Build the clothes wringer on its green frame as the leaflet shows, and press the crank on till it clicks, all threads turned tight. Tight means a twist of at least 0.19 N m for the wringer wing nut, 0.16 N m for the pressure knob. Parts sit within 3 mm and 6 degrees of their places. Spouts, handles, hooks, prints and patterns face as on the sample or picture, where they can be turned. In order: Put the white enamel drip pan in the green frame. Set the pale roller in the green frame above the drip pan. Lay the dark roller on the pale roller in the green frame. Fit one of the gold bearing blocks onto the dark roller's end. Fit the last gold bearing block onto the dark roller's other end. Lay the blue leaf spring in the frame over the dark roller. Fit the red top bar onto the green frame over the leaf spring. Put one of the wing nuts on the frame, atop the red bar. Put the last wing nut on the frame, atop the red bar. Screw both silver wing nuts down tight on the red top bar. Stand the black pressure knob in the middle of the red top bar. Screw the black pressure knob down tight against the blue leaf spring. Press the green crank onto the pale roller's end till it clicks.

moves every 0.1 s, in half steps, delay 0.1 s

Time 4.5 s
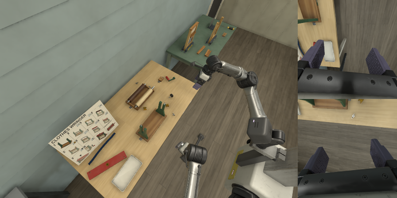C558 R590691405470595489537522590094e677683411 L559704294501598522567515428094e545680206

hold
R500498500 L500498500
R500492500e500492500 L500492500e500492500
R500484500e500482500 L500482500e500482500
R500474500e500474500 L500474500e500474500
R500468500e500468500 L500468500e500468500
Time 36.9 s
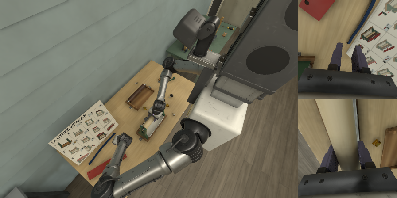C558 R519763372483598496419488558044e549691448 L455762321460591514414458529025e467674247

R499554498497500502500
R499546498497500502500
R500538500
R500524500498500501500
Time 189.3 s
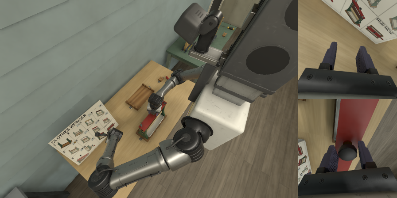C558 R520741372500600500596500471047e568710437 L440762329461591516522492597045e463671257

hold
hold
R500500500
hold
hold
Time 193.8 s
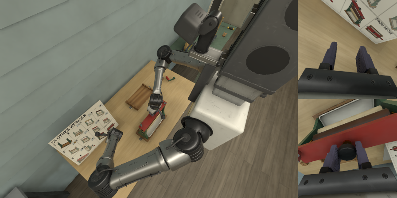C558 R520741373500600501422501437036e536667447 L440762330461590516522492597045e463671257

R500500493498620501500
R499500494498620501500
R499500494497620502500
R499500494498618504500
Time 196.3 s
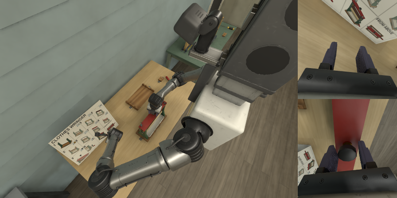C558 R520741372500600500593500464047e570713434 L440762329461591516522492597045e463671257

R500500500500408500500
R498498501500384500500e455446542
R498500501500384500500
R498500501500382500500
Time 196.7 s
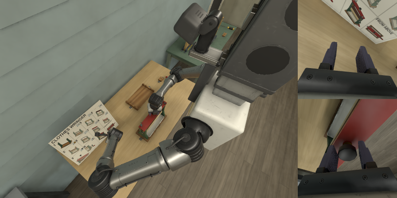C558 R520741372500600500597500525047e565707439 L440762329461590516522492597045e463671257

R500500500499382498500
R500498500499382498500
R500498500500384500500
R500500500500384500500
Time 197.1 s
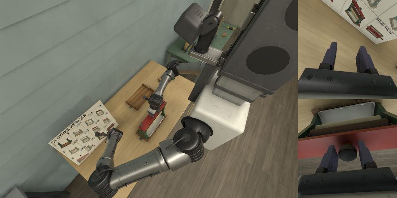C558 R520741373500600500547500588047e557696445 L440762329461590516522492597045e463671257

R499500498500382500500e459446513
R499500498500382500500
R500498500500384500500
R500498500499384498500
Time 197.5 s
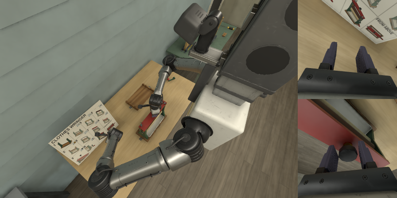C558 R520741372500600500466499594047e549686448 L440762330461590516522492597045e463671257

R500498500500384500500
R500500500500384500500
R500500500500382500500e465446496
R500500500500382500500
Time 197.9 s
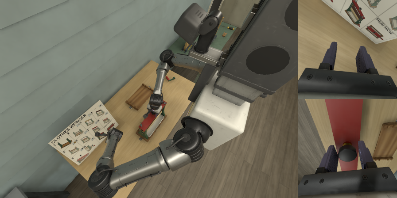C558 R520741372500600500408499538047e542676448 L440762329461590516522492597045e463671257

R499498498500382500500
R499500498502384499500
R500500500502384499500
R500500500502384499500e467448480
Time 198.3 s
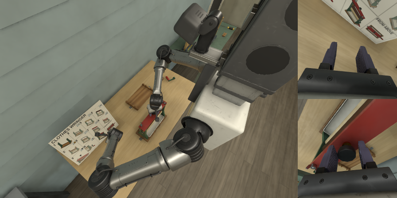C558 R520741372499600500410500457047e535665447 L440762329461590516522492597045e463671257

R500500500499384498500
R499498498499382498500
R500500500500382500500
R500500500500384500500e471446471
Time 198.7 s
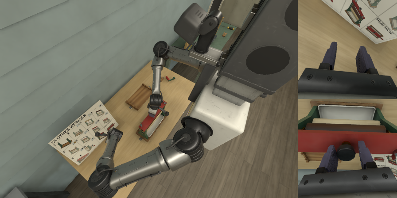C558 R520741372500600500471500404047e529655443 L440762329461590516522492597045e463671257

R500500500502384499481e475458471
R500498500502382499500e491484489
R502500499500390500500
R500502500500430500500
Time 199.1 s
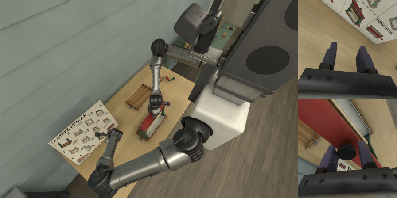C558 R520741372500600500551500414047e525647438 L440762329461590516522492597045e463671257

R497502499500480500500
R501502497500542500500
R500502500500590500500
R502502499500614500500
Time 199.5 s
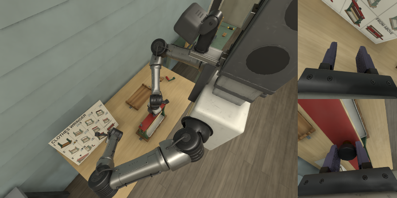C558 R520741373500600500552500415036e525647438 L440762330461590516522492597045e463671257

R501502497498620501500
R501502497498622501500
R501502497498620501500
R501502497498622501500
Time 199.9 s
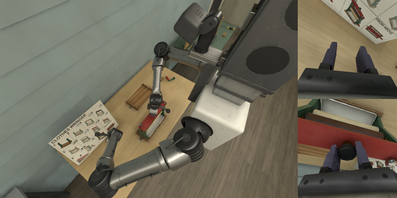C558 R520741373500600501472501404036e531657444 L440762330461590516522492597045e463671257

R501502495498620501500
R501502495498620501500
R501502495498620501500
R499502494497622502500e533550508
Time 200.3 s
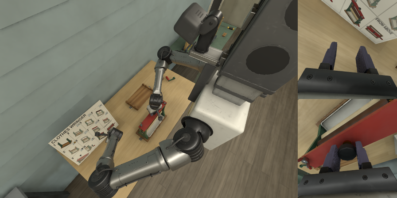C558 R520741373500600501410501456036e537668447 L440762330461590516522492597045e463671257

R499502494497622502500
R499500494497620502500
R499500494498620504500
R497500495499620503500
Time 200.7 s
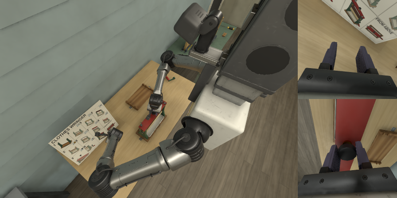C558 R520741373501600501407501537036e544678448 L440762330461591516522492597045e463671257

R497500495499622503500e531548493
R495500496499622503500e526538493
R495500496500622504500
R495500496502620503500
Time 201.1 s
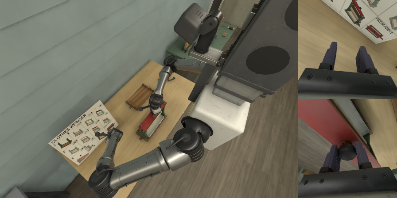C558 R521741373501600500465500594036e551688448 L440762330461591516522492597045e463671257

R495500499501620502500
R495500499501620502500
R496500500501622502500e535548476
R496500500501620502500e530542477
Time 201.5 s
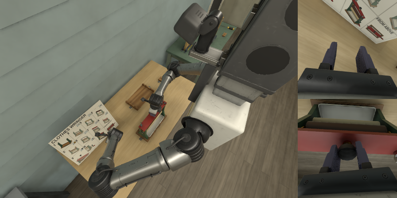C558 R520741372501600500546500589036e558698444 L440762329461591516522492597045e463671257

R497500502503622501500e518524487
R497500502503622501500e514518489
R497500502502620499511
R498500504502620499500
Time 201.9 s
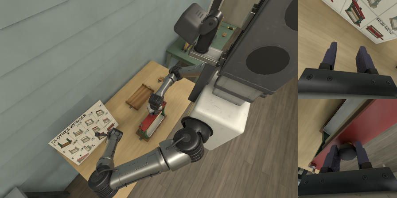C558 R520741372500600500597500525036e563704441 L440762329461591516522492597045e463671257

R499500503502612499500e536542466
R500500504502572499500
R501502502500528500500
hold
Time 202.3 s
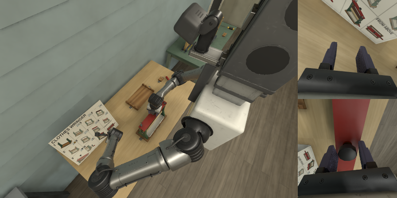C558 R520741373500600500593500463047e569711435 L440762329461591516522492597045e463671257

hold
hold
hold
R500500500500456500500
R500500500500412500500
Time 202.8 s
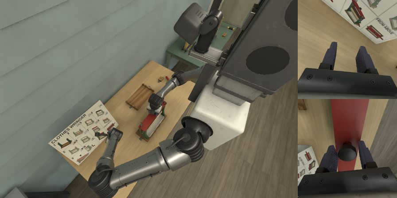C558 R520742372500600500593500464047e569712435 L440762329461591516522492597045e463671257

R498498501500390500500
R500498500500390500500
R500500500500390500500
R500500500500388500500
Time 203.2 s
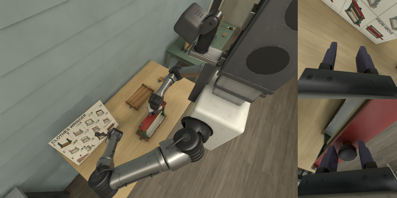C558 R520741372500600500592500539047e563704441 L440762329461590516522492597045e463671257

R498500501499388498500e458448523
R499498498499388498500
R500498500500390500500
R500498500500390500500
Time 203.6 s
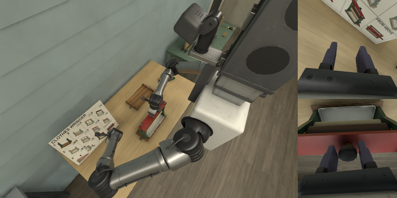C558 R520741372500600500537500593047e555694446 L440762330461590516522492597045e463671257

R500500500500390500500
R499500498500388500500
R499500498500388500500e464448506
R500500500499390498500
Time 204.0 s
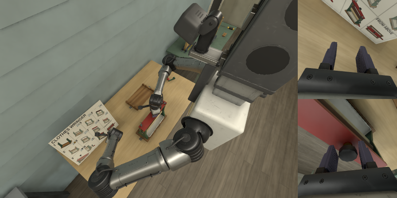C558 R520742372500600500460500591047e548685448 L440762329461590516522492597045e463671257

R498498501500390500500
R500500500500388500500
R500500500500388500500
R500500500502388499500
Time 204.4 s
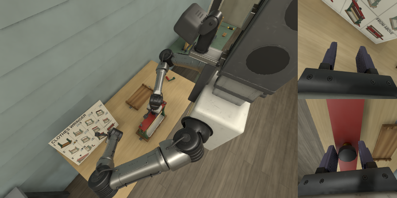C558 R520742372500600500407499536047e541674448 L440762329461590516522492597045e463671257

R500498500502388499500e465446489
R500500500500390500500
R500500500499390498500
R500500500499388498500
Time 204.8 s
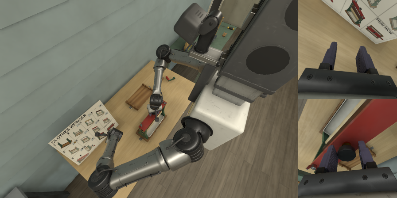C558 R520742372499600500409499459047e535664446 L440762329461590516522492597045e463671257

R499498498500388500500
R499498498500388500500e468446475
R499500498502388499500
R498500501502388499500
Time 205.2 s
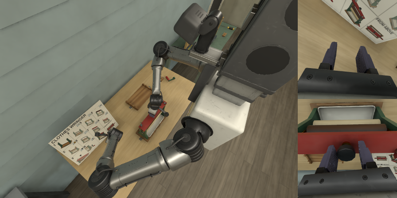C558 R520741372500600500465500406047e529655443 L440762329461591516522492597045e463671257

R500500500500390500500e484472482
R502500499500390500495e494488494
R502500499500390500500e500500500
R500500500500396500500
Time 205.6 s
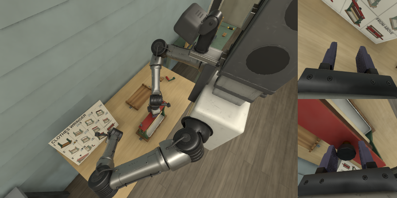C558 R520741372500600500542500409047e525648438 L440762329461591516522492597045e463671257

R500500500500432500500
R500500500500480500495
R500502500500540500500
R500502500500584500495
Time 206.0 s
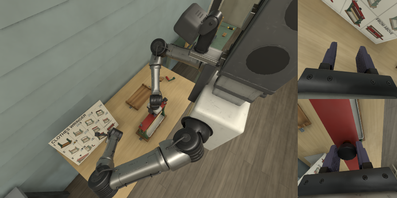C558 R520741372500600500571500430038e524646437 L440762329461590516522492597045e463671257

R503502501500606500500
R502502499500612500495
R503502498499614498500
R503502498497612499500
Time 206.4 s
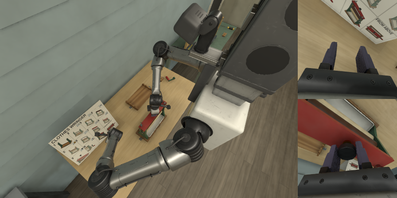C558 R519742373500600501506501400037e529654442 L440762330461590516522492597045e463671257

R502502496498612501500
R504500495498612501500
R503500493497612499500
R503500493497612499500
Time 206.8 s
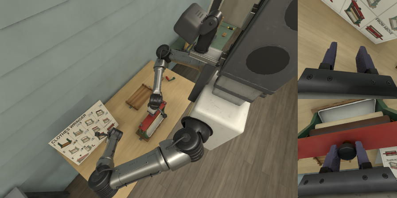C558 R520742373500600501434501425037e535665446 L440762330461590516522492597045e463671257

R502500492497612502500e530546507
R500500493497614502500
R500500493497612502500
R499500491497612502500
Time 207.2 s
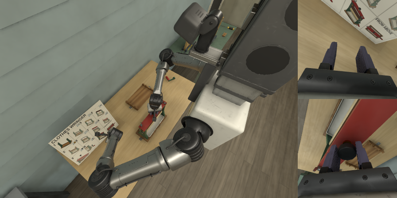C558 R520742373500600501400500494037e541674448 L440762330461590516522492597045e463671257

R498500492498612501500
R498500492499612503500
R496500493499614503500e526542493
R494500494499614503500e522534494
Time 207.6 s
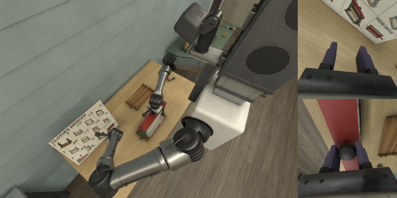C558 R520742373501600501424500565037e548684448 L440762330461591516522492597045e463671257

R495500496498616501500e525536492
R500502500498608501500
R503502501500572500500
R502502499500530500500
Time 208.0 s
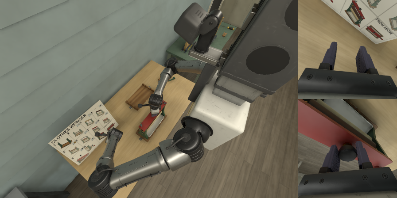C558 R520741373500600500489500599037e553691447 L440762330461590516522492597045e463671257

hold
hold
R502502499500502500511
hold
hold
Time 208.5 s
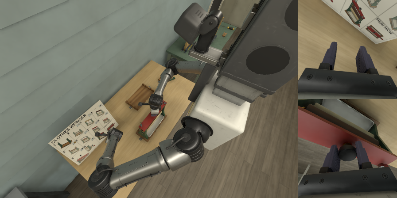C558 R520741373500600500494500600037e554693446 L440762330461590516522492597045e463671257

hold
hold
hold
R500496500
R500488500
